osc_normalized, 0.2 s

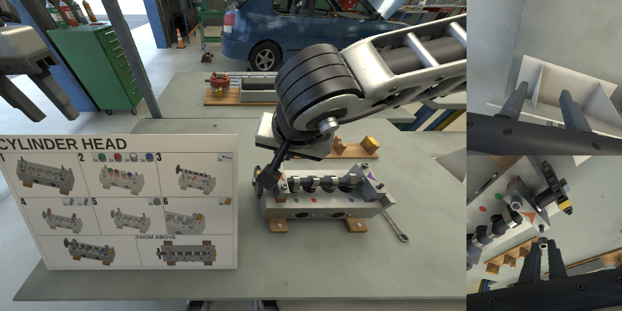R 361 -112 177, 44 -16 -88, 35 94 0, 12. L 370 330 275, 1 1 -100, 9 -100 0, 50. Base. Head 0 47. Camera 120 0 430, 68 0 -73, 0 -100 0

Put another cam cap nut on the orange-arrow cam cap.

[0.002, 0.003, -0.047, 0.000, 0.000, 0.000, 1.00, 0.000, 0.000, 0.000, 0.000, 0.000, 0.000, 0.09, 0.000, 0.000, 0.000, 0.000, 0.000]
